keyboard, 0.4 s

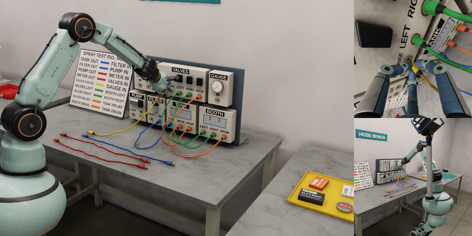R -42 513 1758, 34 62 71, -51 76 -41, 11, tips 0 -10 146, 14 7 147, -13 6 146. Base. Camera 748, 0 35 94, 100 -1 0

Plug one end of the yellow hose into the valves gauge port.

> d5 r3 w10 i2 e2 l1 x11 thumb 0 -4 1
